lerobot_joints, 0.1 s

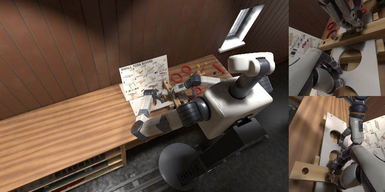R joints 26 31 -62 107 42 -56 -8, 407 -14 134, 1 -2 -100, 39 92 -1, 12, tips 15 33 124, 24 60 125, 6 61 125, -10 40 66, -22 39 60. L joints 19 35 -46 90 61 -42 -35, 481 111 80, 6 -9 -99, -50 86 -11, 14, tips 15 -32 124, 21 -61 126, 4 -61 125, -13 -62 122, -27 -64 109. Torso joints 900. Base. Camera -200 616 1362, 48 -27 -84, -40 -91 6
{"right_j1.pos": 26.4, "right_j2.pos": 30.8, "right_j3.pos": -61.5, "right_j4.pos": 106.5, "right_j5.pos": 41.7, "right_j6.pos": -56.1, "right_j7.pos": -8.0, "right_grip.pos": 13, "right_thumb_x.pos": 15.3, "right_thumb_y.pos": 33.2, "right_thumb_z.pos": 124.3, "right_index_x.pos": 23.6, "right_index_y.pos": 60.3, "right_index_z.pos": 125.5, "right_middle_x.pos": 6.1, "right_middle_y.pos": 60.6, "right_middle_z.pos": 125.4, "right_ring_x.pos": -9.9, "right_ring_y.pos": 40.4, "right_ring_z.pos": 65.7, "right_little_x.pos": -21.7, "right_little_y.pos": 39.1, "right_little_z.pos": 59.5, "left_j1.pos": 18.7, "left_j2.pos": 34.5, "left_j3.pos": -46.3, "left_j4.pos": 90.0, "left_j5.pos": 60.8, "left_j6.pos": -41.9, "left_j7.pos": -35.0, "left_grip.pos": 14, "left_thumb_x.pos": 15.0, "left_thumb_y.pos": -32.1, "left_thumb_z.pos": 124.3, "left_index_x.pos": 21.1, "left_index_y.pos": -60.9, "left_index_z.pos": 125.9, "left_middle_x.pos": 4.4, "left_middle_y.pos": -61.0, "left_middle_z.pos": 125.1, "left_ring_x.pos": -12.7, "left_ring_y.pos": -61.8, "left_ring_z.pos": 121.9, "left_little_x.pos": -27.2, "left_little_y.pos": -63.9, "left_little_z.pos": 109.4, "t1.pos": 899.6, "forward.pos": 0.0, "left.pos": 0.0, "turn_left.pos": 0.0}

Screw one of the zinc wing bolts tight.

{"right_j1.pos": 37.6, "right_j2.pos": 30.6, "right_j3.pos": -68.4, "right_j4.pos": 96.9, "right_j5.pos": 70.7, "right_j6.pos": -57.9, "right_j7.pos": -43.9, "right_grip.pos": 13, "right_thumb_x.pos": 15.4, "right_thumb_y.pos": 32.5, "right_thumb_z.pos": 124.7, "right_index_x.pos": 23.6, "right_index_y.pos": 60.1, "right_index_z.pos": 125.4, "right_middle_x.pos": 6.1, "right_middle_y.pos": 60.6, "right_middle_z.pos": 125.4, "right_ring_x.pos": -9.9, "right_ring_y.pos": 40.4, "right_ring_z.pos": 65.6, "right_little_x.pos": -21.5, "right_little_y.pos": 39.1, "right_little_z.pos": 59.6, "left_j1.pos": 18.5, "left_j2.pos": 34.2, "left_j3.pos": -46.6, "left_j4.pos": 88.5, "left_j5.pos": 61.9, "left_j6.pos": -41.1, "left_j7.pos": -36.7, "left_grip.pos": 21, "left_thumb_x.pos": 13.5, "left_thumb_y.pos": -25.6, "left_thumb_z.pos": 125.7, "left_index_x.pos": 21.1, "left_index_y.pos": -61.1, "left_index_z.pos": 125.3, "left_middle_x.pos": 4.4, "left_middle_y.pos": -60.8, "left_middle_z.pos": 124.4, "left_ring_x.pos": -12.7, "left_ring_y.pos": -61.8, "left_ring_z.pos": 121.9, "left_little_x.pos": -27.0, "left_little_y.pos": -63.8, "left_little_z.pos": 109.4, "t1.pos": 899.0, "forward.pos": 0.0, "left.pos": 0.0, "turn_left.pos": 0.0}
